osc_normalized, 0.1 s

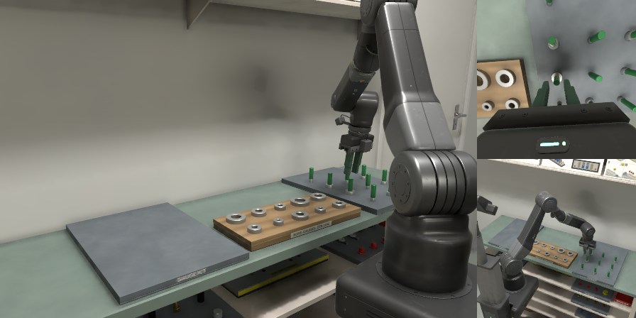R 467 -378 100, 14 -1 -99, -9 -100 0, 29. Base. Camera -213 694 420, 74 -64 -23, -65 -76 0

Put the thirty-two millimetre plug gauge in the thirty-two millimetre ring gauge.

[0.000, 0.000, -0.063, 0.000, 0.000, 0.000, 0.47, 0.000, 0.000, 0.000]
